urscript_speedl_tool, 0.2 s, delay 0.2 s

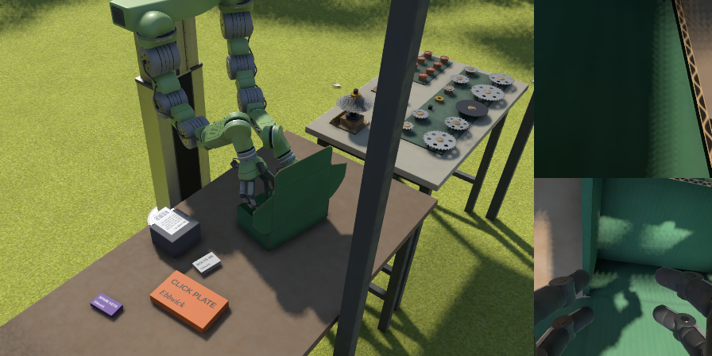R -1 1077 1219, 31 91 -26, 64 0 77, 53, tips 18 -34 146, 18 35 147, -18 34 146, -18 -35 147. L 170 1181 1352, 55 72 -43, 62 0 79, 5, tips 18 12 146, 18 -9 146, -18 -16 146, -18 6 146. Base. Camera 2002, 1 63 78, 100 -1 0

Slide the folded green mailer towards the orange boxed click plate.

speedl(in_tool([0.000, 0.000, 0.000, 0.00, 0.00, 0.00]), a=5) # right
rq_move(148) # right
set_thumb([0.000, 0.000, 0.000]) # right
set_index([0.000, 0.000, 0.000]) # right
set_middle([0.000, 0.000, 0.000]) # right
set_ring([0.000, 0.000, 0.000]) # right
speedl(in_tool([-0.010, -0.006, 0.012, 0.00, 0.00, 0.00]), a=5) # left
rq_move(255) # left
set_thumb([0.000, 0.000, 0.000]) # left
set_index([0.000, 0.000, 0.000]) # left
set_middle([0.000, -0.004, 0.005]) # left
set_ring([0.000, 0.000, 0.000]) # left
set_base([0.000, 0.000, 0.00])
